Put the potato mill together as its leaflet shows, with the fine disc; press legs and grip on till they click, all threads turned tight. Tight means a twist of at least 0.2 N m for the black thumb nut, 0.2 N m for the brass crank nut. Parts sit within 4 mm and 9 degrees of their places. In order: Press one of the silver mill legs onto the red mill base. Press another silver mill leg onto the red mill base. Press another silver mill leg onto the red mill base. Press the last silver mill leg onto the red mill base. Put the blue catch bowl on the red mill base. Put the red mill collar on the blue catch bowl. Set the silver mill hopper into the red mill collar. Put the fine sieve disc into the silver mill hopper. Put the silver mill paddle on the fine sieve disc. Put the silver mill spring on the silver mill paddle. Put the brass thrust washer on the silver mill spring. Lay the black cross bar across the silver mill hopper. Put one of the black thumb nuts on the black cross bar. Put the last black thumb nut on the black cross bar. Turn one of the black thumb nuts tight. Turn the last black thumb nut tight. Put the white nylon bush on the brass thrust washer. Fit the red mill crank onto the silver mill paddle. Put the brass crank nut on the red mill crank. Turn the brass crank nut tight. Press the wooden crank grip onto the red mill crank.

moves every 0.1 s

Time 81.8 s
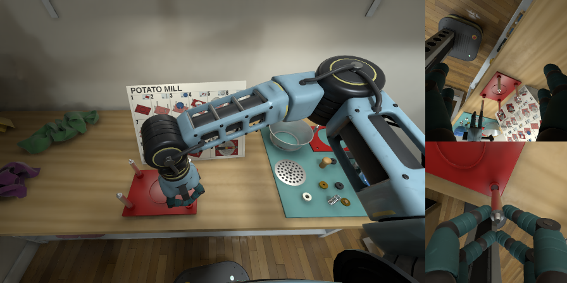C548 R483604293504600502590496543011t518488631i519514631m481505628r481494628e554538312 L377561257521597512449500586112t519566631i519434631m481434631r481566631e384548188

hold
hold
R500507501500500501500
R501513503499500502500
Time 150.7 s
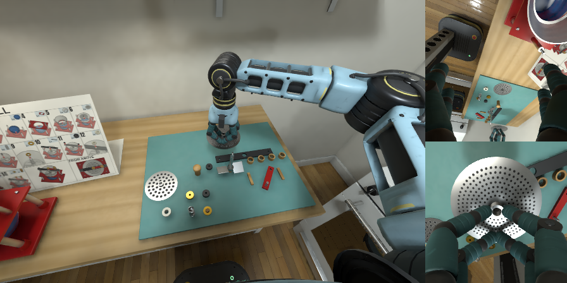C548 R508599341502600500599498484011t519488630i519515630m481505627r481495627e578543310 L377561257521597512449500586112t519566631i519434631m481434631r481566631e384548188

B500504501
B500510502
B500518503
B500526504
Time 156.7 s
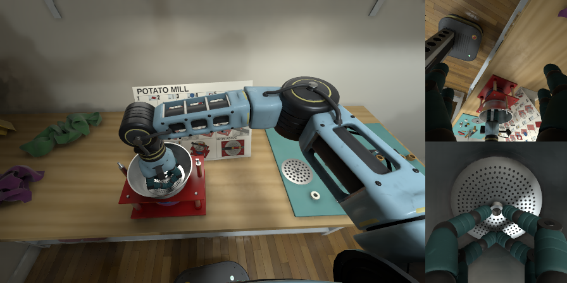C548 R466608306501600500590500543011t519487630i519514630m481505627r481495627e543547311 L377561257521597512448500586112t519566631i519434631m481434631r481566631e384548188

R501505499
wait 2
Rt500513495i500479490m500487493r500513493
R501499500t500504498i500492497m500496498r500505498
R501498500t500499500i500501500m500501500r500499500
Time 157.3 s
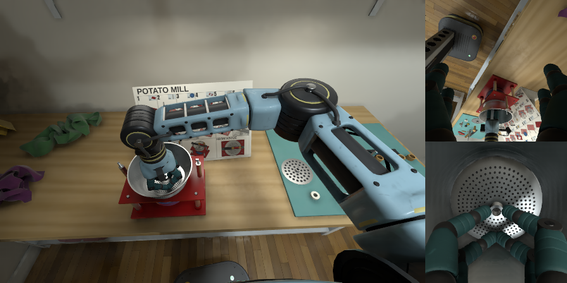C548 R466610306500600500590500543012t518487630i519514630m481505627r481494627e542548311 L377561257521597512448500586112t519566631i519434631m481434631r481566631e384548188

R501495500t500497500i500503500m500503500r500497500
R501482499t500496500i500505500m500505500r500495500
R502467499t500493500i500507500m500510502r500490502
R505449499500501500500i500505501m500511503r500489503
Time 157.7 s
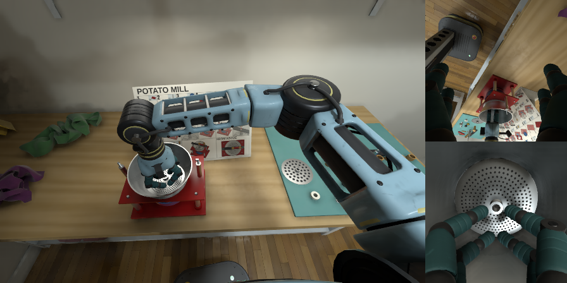C548 R466605306500600500590500543021t518482630i519519631m481511628r481489628e543545310 L377561257521597512449500586112t519566631i519434631m481434631r481566631e384548188

R512438501500504500500t500496501m500510503r500490503
R530440505500513500500i500501500m500507502r500493502e526470500
R549450509499522500500e545474501
R568470513499531500500
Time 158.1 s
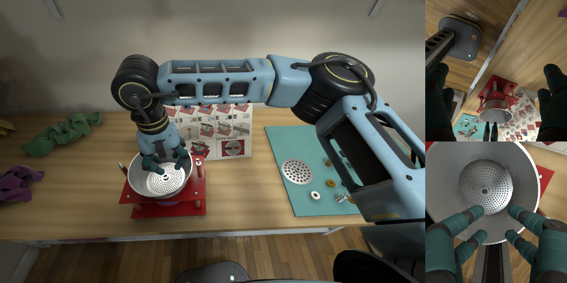C548 R472587308500600501594500535028t518478631i519522631m481520630r481480631e552536311 L377561257521597512449500586112t519566631i519434631m481434631r481566631e384548188

R578487514499535500500
R583499515499538499500m500501500r500499500
R584503515499539498500
R584504515499539498500
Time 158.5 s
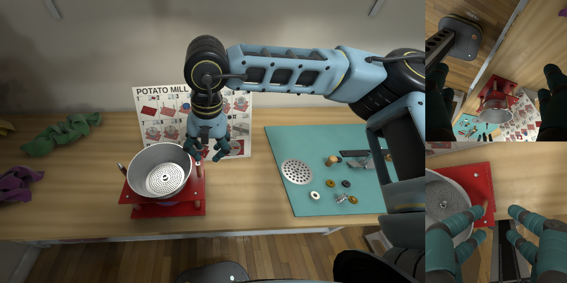C548 R501583314499600500599501489028t518478631i519522631m481521631r481478631e577535308 L377561257521597512449500586112t519566631i519434631m481434631r481566631e384548188

R584504515499538499500
R584505515500538499500
R584505515500539499500
R584505516499539498500e554511454
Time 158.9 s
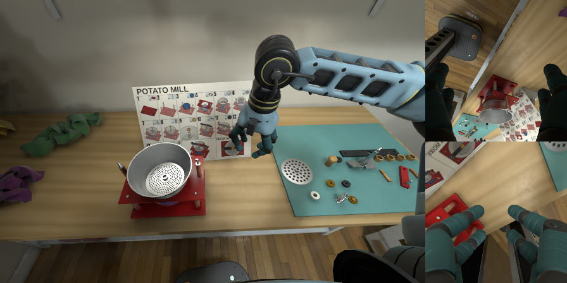C548 R525584319499600501587502451028t518478631i519522631m481522631r481478631e602539296 L377561257521597512448500586112t519566631i519434631m481434631r481566631e384548188

R584505516499539499500e547511451
R584505515499539499500
R584505515500539499500
R584505515500539498500
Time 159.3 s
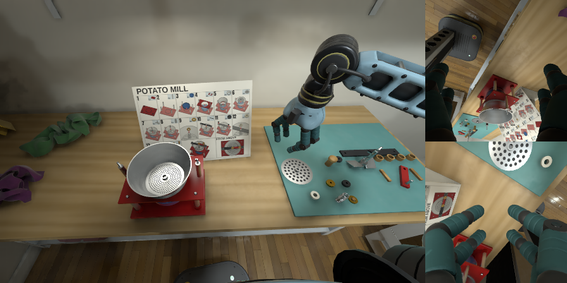C548 R557585326499600500551501414028t518478631i519522631m481522631r481478631e617544279 L376560257521597512448500586112t519566631i519434631m481434631r481566631e383548188

R584505515500538498500
R584505515500538498500
R584505515500538499500
R584505515500539499500
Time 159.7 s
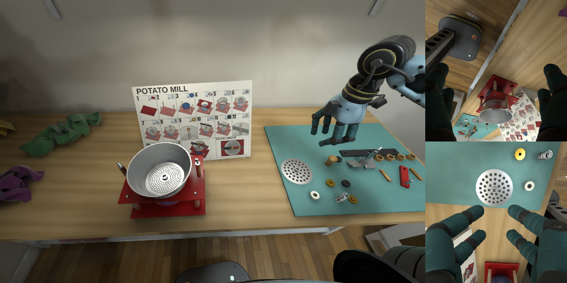C548 R585587332499600500508500400028t518478631i519522631m481522631r481478631e623548267 L376560257521597512448500586112t519566631i519434631m481434631r481566631e383548188

R584505515500539499500
R584505515500539498500
R584505515500539498500
R584505515500539498500
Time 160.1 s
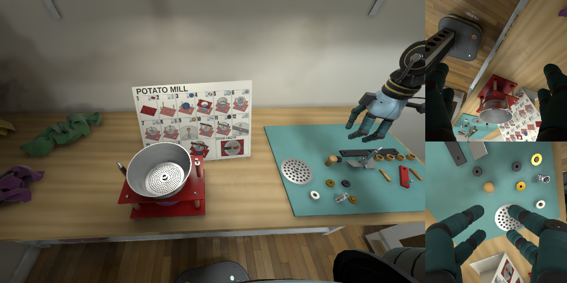C548 R610588337499600500468500405028t518478631i519522631m481522631r481478631e624549264 L376560257521597512448500586112t519566631i519434631m481434631r481566631e383548188

R582508515501538498500
R571519513501533498500
R558532510501527498500
R536537505500517498500
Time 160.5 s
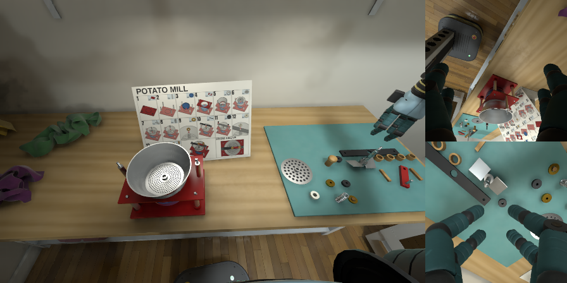C548 R638594343499600500429499429028t518478631i519522631m481522631r481478631e622548269 L376560257521597512448500586112t519566631i519434631m481434631r481566631e383548188

R519534502
R506522499501503498500
hold
R500503498
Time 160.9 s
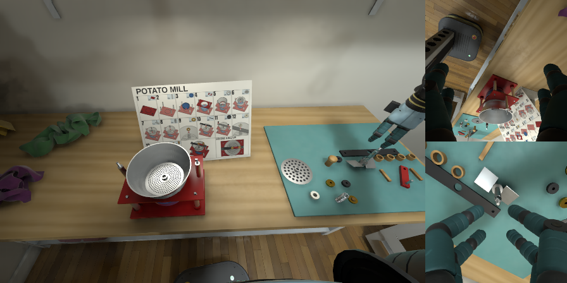C548 R643603344500600500424500435028t518478631i519522631m481522631r481478631e622550270 L376560257521597512448500586112t519566631i519434631m481434631r481566631e383548188

hold
hold
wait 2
R500499499
R499499499
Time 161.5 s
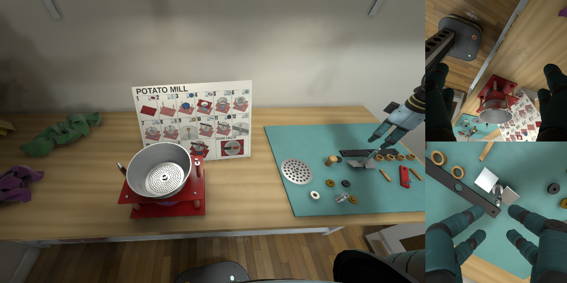C548 R643604344501600500424501435028t518478631i519522631m481522631r481478631e622550270 L376560257521597512448500586112t519566631i519434631m481434631r481566631e383548188

hold
hold
hold
R500508498t500501500r500501500 Le501496499
R500517497t500505498i500493498m500493498r500507498
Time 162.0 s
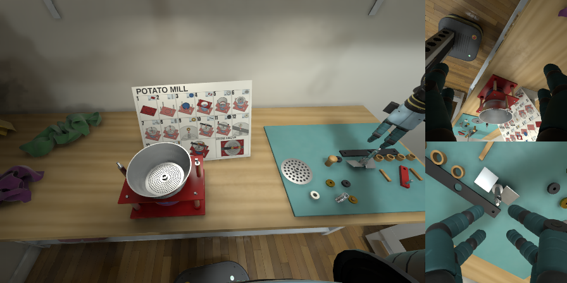C548 R643604344501600500424501435028t518478631i519522631m481522631r481478631e622550270 L376560257521597512448500586112t519566631i519434631m481434631r481566631e383548188

R500526497t500501500i500499500m500500501r500501500
R499529498t500506498i500492498m500492498r500508498
R499525499t500499501i500502501m500502501r500498501
R500519499i500502501
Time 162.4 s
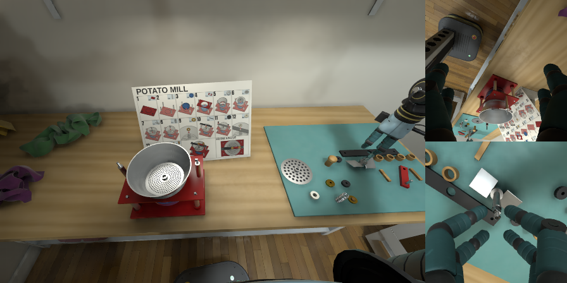C548 R643614344501600500424501435019t518483630i519517630m481517630r481483630e622551270 L376560257521597512448500586112t519566631i519434631m481434631r481566631e383547188

R500511498500500500500t500497501
hold
hold
R500499499
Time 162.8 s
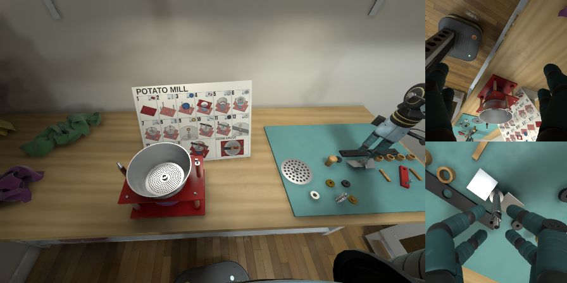C548 R643617344501600500424500435025t518480631i519520631m481520631r481480631e622552270 L376560257521597512448500586112t519566631i519434631m481434631r481566631e383547188

hold
Rt500505500i500495500m500495500r500505500
R500499499500501500500
R500499499500502500500t500505500i500495500
R500499499500503500500t500505500i500495500m500495500r500505500
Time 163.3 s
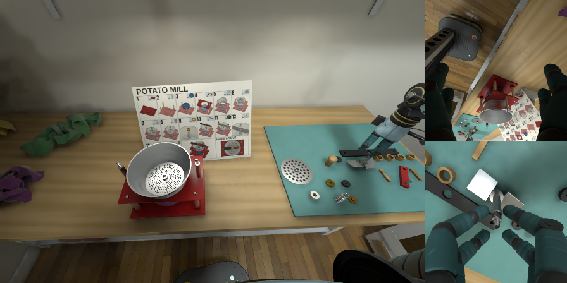C548 R643616344501600500423500436015t518485631i519516631m481516631r481484631e622552271 L376560257521597512448500586112t519566631i519434631m481434631r481566631e383547188

R500500499500504500500t500505500i500495500m500495500r500505500
R500500499500504500500t500505500i500495500m500495500r500505500
R501499500500504500500t500503500i500498500m500495500r500505500
R501499500500503500500t500499500i500501500m500495500r500505500
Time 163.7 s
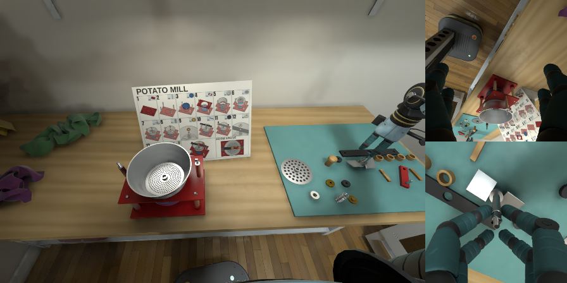C548 R643616344501600500421500439009t518488632i519513632m481511631r481489631e622552271 L376560257521597512448500586112t519566631i519434631m481434631r481566631e384547188

R501500499500503500500i500500499m500495500r500505500
R500500499500503500500m500495500r500505500
R500500499500504500500t500507498i500490497m500493497r500507497
R500499499500504500500t500519491i500473486m500477485r500523485
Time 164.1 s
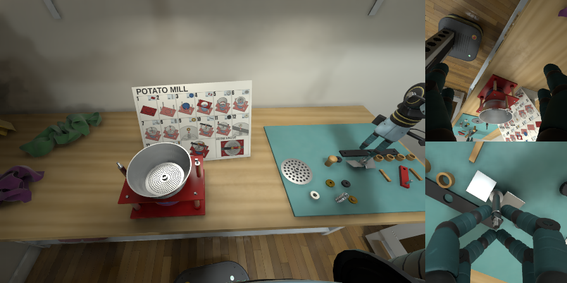C548 R643617344501600499418500443008t518489631i519512631m481506631r481494631e622552271 L376560257521597512448500586112t519566631i519434631m481434631r481566631e383547188

R500499499500503500500t500528483i500461473m500464471r500536471
R500497499500502500500t500530480i500458467m500462466r500538466
R500493499
R500480499t500526484i500460470m500465471r500535471
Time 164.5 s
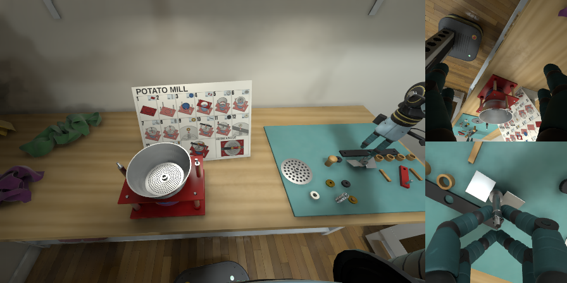C548 R643616344500600499417500445005t518491630i519511631m481505630r481496630e621552271 L376560257521597512448500586112t519566631i519434631m481434631r481566631e383547188

R498465499500499500500t500520489i500467478m500471479r500529479
R489447497500494500500t500515493i500474486m500478487r500522487
R477436495500488500500t500514494i500475487m500480488r500520488
R459438491500479500500t500517492i500471483m500476484r500525484
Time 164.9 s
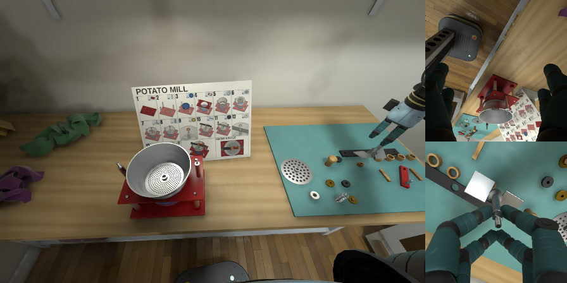C548 R640601343500600500420500440006t518490630i519512631m481505630r481495630e622550269 L376560257520597512448500586112t519566631i519434631m481434631r481566631e383547188

R443449487500470500500t500520489i500467479m500472480r500529480
R430465485499463500500t500523487i500464475m500468476r500532476
R424476484499459501500t500526484i500461471m500465471r500535471
R421483483498458501500t500528482i500458466m500463467r500537467
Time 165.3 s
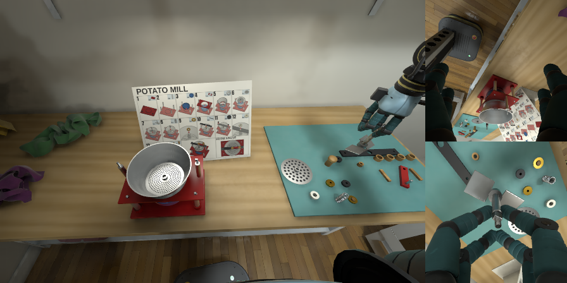C548 R616586339501600501455501411005t518491630i519511631m481505630r481495630e624548264 L376560257521597512448500586112t519566631i519434631m481434631r481566631e383547188

R420485482498457501500
R420486482498457501500
R419486482498457501500
R419486483499457502500
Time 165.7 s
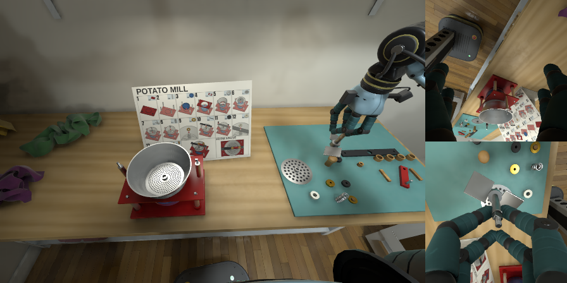C548 R588581333502600500504500400004t518491630i519511631m481505630r481496630e623548267 L376560257521597512448500586112t519566631i519434631m481434631r481566631e384547188

R419486483499457501500e486491530
R420486483499457501500e483487534
R420486482498457501500e477486540
R420486482498457501500
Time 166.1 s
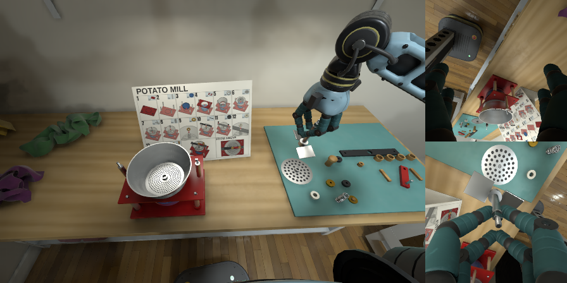C548 R564577328502600500546499411004t518491630i519511631m481505630r481496630e618544279 L376560257520597512448500586112t519566631i519434631m481434631r481566631e384547188

R420486482498457501500
R420486482499457501500
R420486482499457501500
R420486482499457501500e446477540
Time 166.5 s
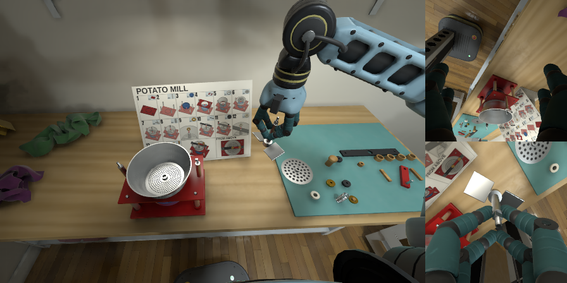C548 R534572321503600499587497451004t518491630i519511631m481505630r481496630e604539295 L376560257520597512448500586112t519566631i519434631m481434631r481566631e384547188

R420486482499457501500e439473535
R420485482500457501500e435473529
R420485482500457501500e431473522
R420486482500457501500e428476516
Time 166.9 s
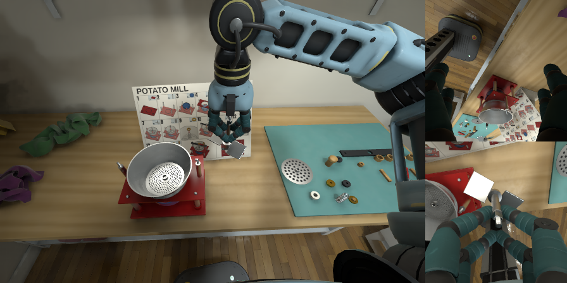C548 R506567316504600500600496500004t518491630i519511631m481505630r481496630e582530306 L377560257521597512448500586112t519566631i519434631m481434631r481566631e384547188

R421487482500458501500e426482510
R421489482500458501500e424489505
R422495482500458501500e424496499
R431514484500462502500e434506498
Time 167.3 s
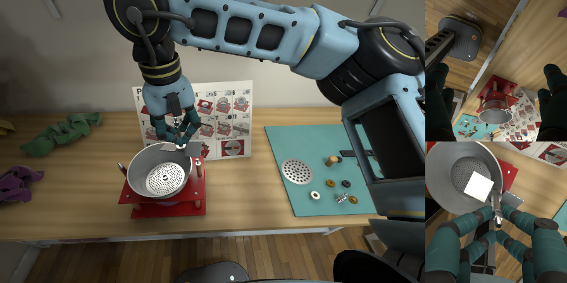C548 R483564311504600501591496542004t518491630i519511631m481505630r481496630e555525308 L377560257521597512448500586112t519566631i519434631m481434631r481566631e384547188

R443535486500469502500t501527483i499458465
R465546491500480502500
R483547495
R495540498501496502500
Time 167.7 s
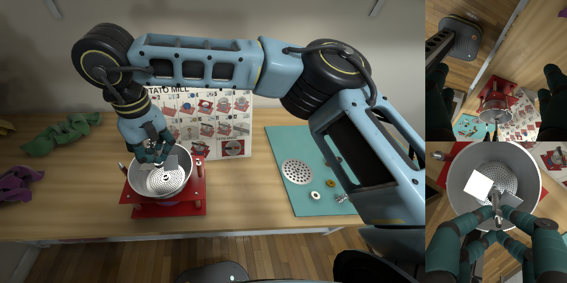C548 R467579307503600501575497566005t519491630i519511631m481505630r481496630e542531308 L377561257521597512449500586112t519566631i519434631m481434631r481566631e385547188

R500533498
R501521498
R501511498
R501504499
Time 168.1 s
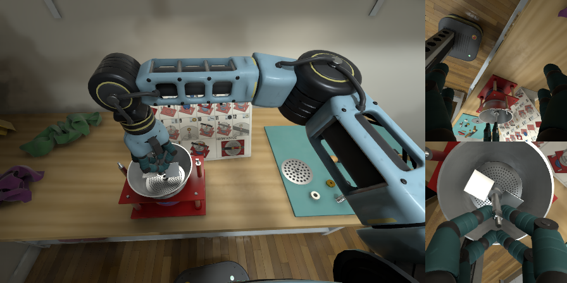C548 R467587307502600502574497567004t519491630i519511631m481505630r481496630e542535309 L377561257521597512448500586112t519566631i519434631m481434631r481566631e384547188

R501501499
hold
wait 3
R502499499
hold
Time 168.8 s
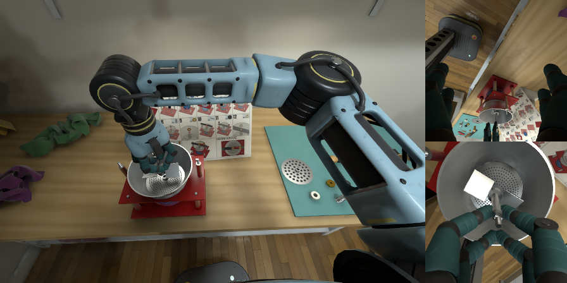C548 R467587307502600502574497567004t519491630i519511631m481505630r481496630e543536309 L377561257521597512448500586112t519566631i519434631m481434631r481566631e384547188

hold
hold
R502499497501506499500t500526484i500458464
R502499496501511498500
R502501496501510498500
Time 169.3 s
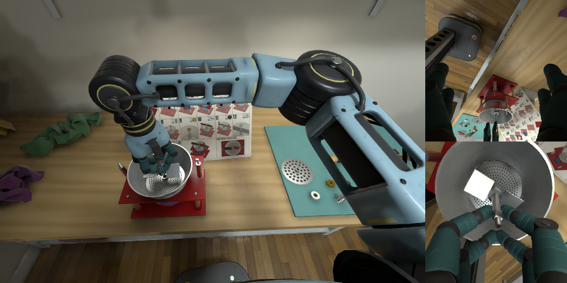C548 R467587307503600502577496564004t519491630i519511630m481505630r481496630e542535309 L377561257521597512448500586112t519566631i519434631m481434631r481566631e384547187

R502504497
R502505499
R502505499
R502504499
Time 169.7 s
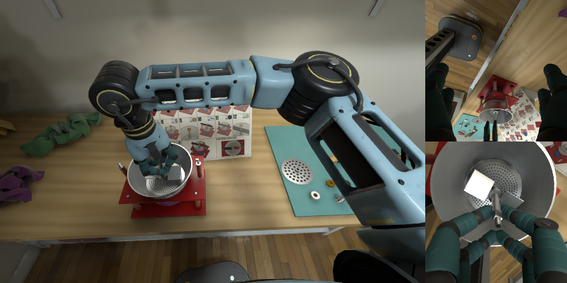C548 R467589306504600503581495559004t519491630i519511630m481505630r481496630e542536309 L377561257521597512448500586112t519566631i519434631m481434631r481566631e384547188

R501505499
R501505499
R501506499
R501506499
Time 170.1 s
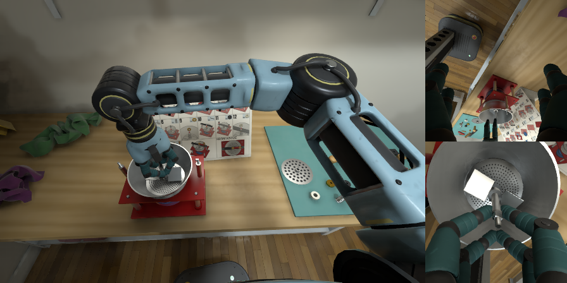C548 R467591306505600503581495559004t519491630i519511630m481505630r481496630e542537309 L377561257521597512448500586112t519566631i519434631m481434631r481566631e384547188

R502505499
R502503499
hold
hold
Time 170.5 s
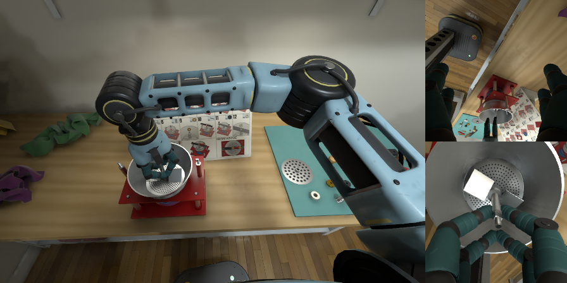C548 R468593306504600503581495559004t519491630i519511630m481505630r481496630e542538309 L377561257521597512448500586112t519566631i519434631m481434631r481566631e384547188

R501499499
hold
Rt500520489i500465475m500470477r500530477
Rt500507497i500487494m500489494r500512494
Rt500499500i500501500m500501500r500499500
R501498499t500497500i500503500m500503500r500497500
R501495499t500495500i500505500m500504500r500495500
R501483499t500487500i500512499m500514500r500485500
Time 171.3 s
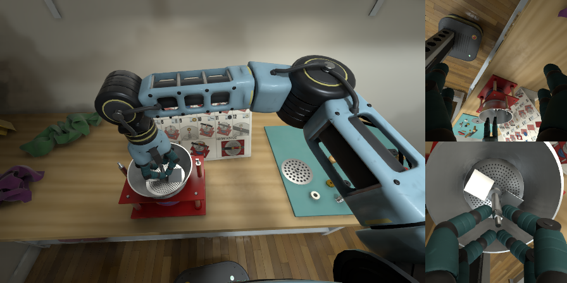C548 R467592306504600503581495559012t519487630i519515631m481508630r481492630e542537309 L377561257521597512448500586112t519566631i519434631m481434631r481566631e384547188

R502469499t500489501i500511500m500514501r500486501
R503454499500501500500t500493501i500506500m500512501r500488501
R508446499500502500500
R527454500500508500500
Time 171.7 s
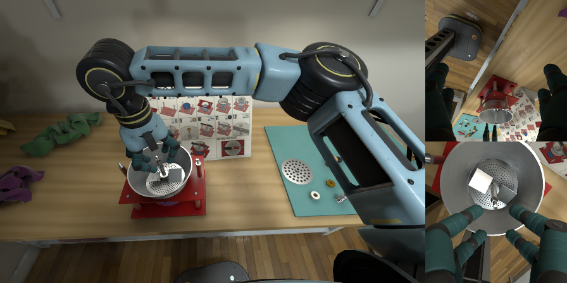C548 R468579306504600503581495558031t519477631i519523631m481521631r481479631e542532308 L377561257521597512448500586112t519566631i519434631m481434631r481566631e384547188

R548470502500514500500
R566493503500520500500
R575509504499522501500
R578520504499524500500e575510497
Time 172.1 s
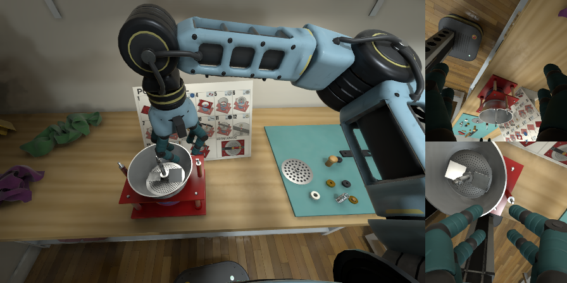C548 R487573308503600502591496541031t519477631i519523631m481522631r481478631e561530310 L377561257521597512449500586112t519566631i519434631m481434631r481566631e384547188

R578523503499524500500
R577523502499524499500
R577523502499523500500
R578524502499524500500
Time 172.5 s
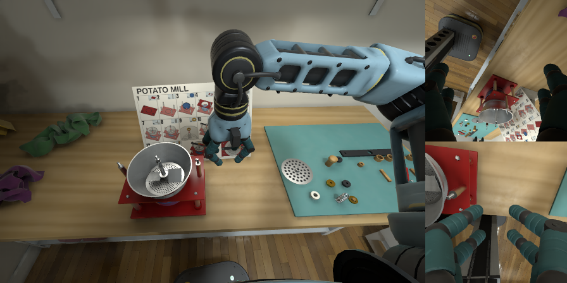C548 R513580309502600501599498514031t519477631i519523631m481522631r481478631e587535305 L377560257521597512448500586112t519566631i519434631m481434631r481566631e384547188

R578524502499524500500
R578524501499524499500
R578524500499524499500
R578524498499523499500
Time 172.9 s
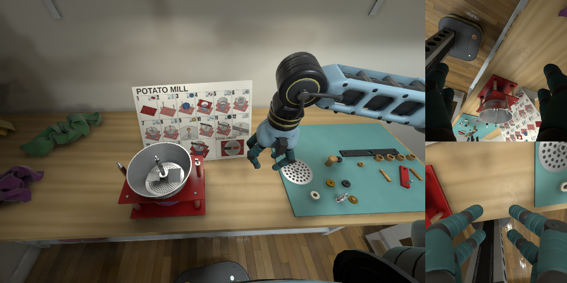C548 R539588311501600500599499486031t519477631i519523631m481522631r481478631e611543288 L376560257521597512448500586112t519566631i519434631m481434631r481566631e384547188

R577524495500524500500
R577524492500524500500
R577524490500524499500
R577524488500524499500e517514423
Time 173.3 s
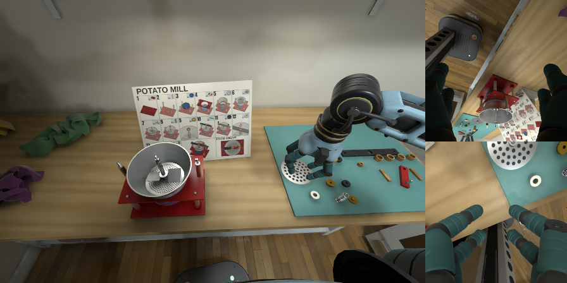C548 R565596310500600500591500458031t519477631i519523631m481522631r481478631e625549263 L376560257521597512448500586112t519566631i519434631m481434631r481566631e384547188

R576524486500524499500e509514424
R576524483500524499500
R573525481500523500500
R565533482500520499500
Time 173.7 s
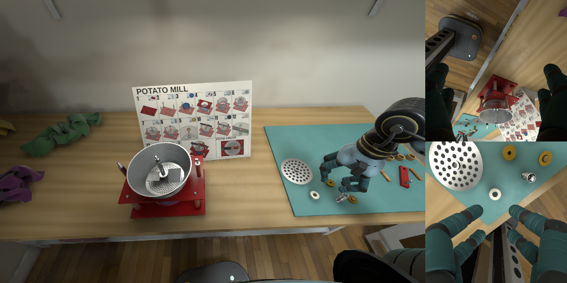C548 R587604306499600500578500437031t519477631i519523631m481522631r481478631e627553238 L376560257521597512448500586112t519566631i519434631m481434631r481566631e384547188

R552540485500516499500e494503461
R533541490500510499500e496501479
R516535495e498502493
R505522498
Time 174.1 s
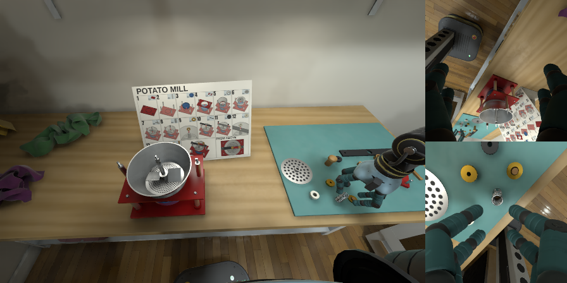C548 R604618302499600500565501424031t519477631i519523631m481522631r481478631e625554229 L376560257521597512448500586112t519566631i519434631m481434631r481566631e383547188

hold
R501503499501500499500
hold
hold
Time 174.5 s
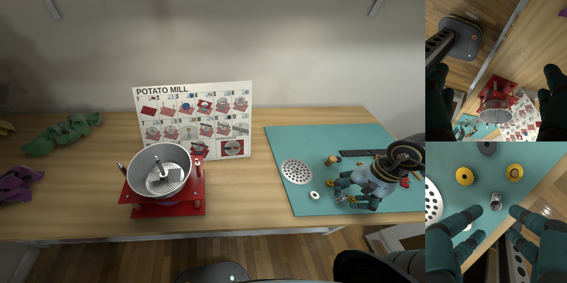C548 R605621301500600500565500424031t519477631i519523631m481522631r481478631e625554229 L376561257521597512448500586112t519566631i519434631m481434631r481566631e384547188

R499509500
R498517501
R499521501
R500518501
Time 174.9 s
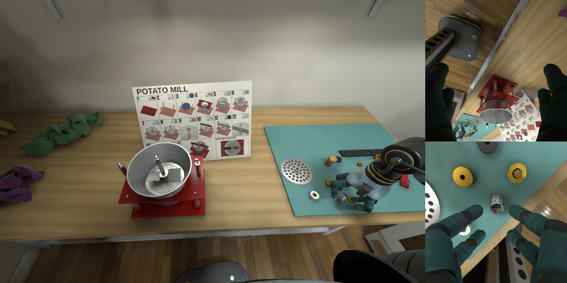C548 R604625302500600500565500424031t519477631i519523631m481522631r481478631e626554230 L376561257521597512448500586112t519566631i519434631m481434631r481566631e384547188

R500511500
R500505499
hold
hold
